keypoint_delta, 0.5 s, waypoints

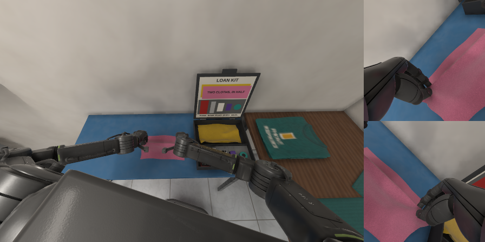R -13 663 322, 0 100 2, -5 -2 100, 0, tips 13 32 103, 18 44 105, 3 45 105, -10 40 102, -23 41 92. L -198 663 330, 0 100 1, -14 1 -99, 0, tips 13 -34 103, 18 -45 105, 3 -44 105, -11 -40 102, -23 -41 92. Base. Head 16 54. Camera 747, 0 82 58, 100 0 0

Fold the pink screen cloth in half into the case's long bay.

R500394499499500502499499502t500506498i500496498m500498499r500502500l500501500 L500394499500500500501501500t500495498i499505498m500500499r500499500l500500500 B500499499
